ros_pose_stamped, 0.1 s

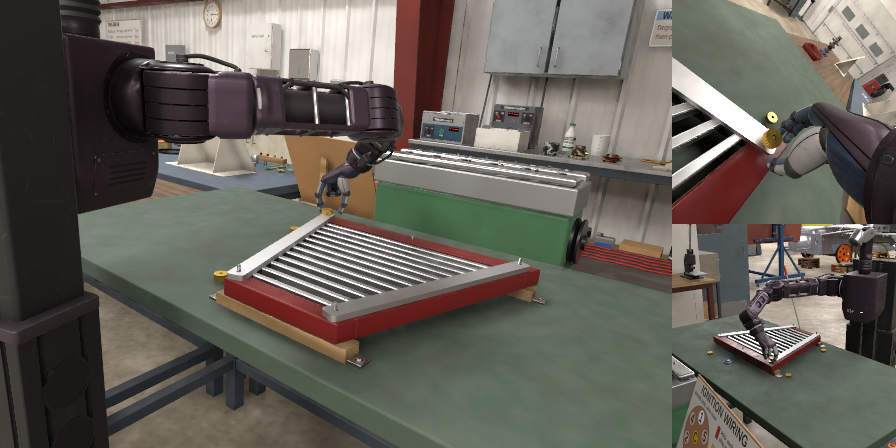R 558 -196 75, 0 0 -100, 0 100 0, 31, tips 13 19 105, 21 64 106, 6 62 105, -8 34 55, -18 33 50. Base. Camera -448 -582 335, 90 34 -27, 37 -93 7
pose: {position: {x: 0.5579, y: -0.1957, z: 0.0747}, orientation: {x: 0.000, y: -1.000, z: 0.002, w: 0.001}}
gripper: {position: 0.0311}
thumb: {thumb_x: 0.0133, thumb_y: 0.0192, thumb_z: 0.1046}
index: {index_x: 0.0210, index_y: 0.0639, index_z: 0.1059}
middle: {middle_x: 0.0058, middle_y: 0.0619, middle_z: 0.1053}
ring: {ring_x: -0.0085, ring_y: 0.0336, ring_z: 0.0551}
little: {little_x: -0.0176, little_y: 0.0331, little_z: 0.0501}
base: {forward: 0.0000, left: 0.0000, turn_left: 0.000}

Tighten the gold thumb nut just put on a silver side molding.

pose: {position: {x: 0.5531, y: -0.1753, z: 0.0722}, orientation: {x: -0.002, y: -1.000, z: 0.004, w: 0.001}}
gripper: {position: 0.0281}
thumb: {thumb_x: 0.0129, thumb_y: 0.0192, thumb_z: 0.1044}
index: {index_x: 0.0203, index_y: 0.0593, index_z: 0.1051}
middle: {middle_x: 0.0055, middle_y: 0.0599, middle_z: 0.1051}
little: {little_x: -0.0182, little_y: 0.0331, little_z: 0.0494}
base: {forward: 0.0001, left: -0.0001, turn_left: -0.001}
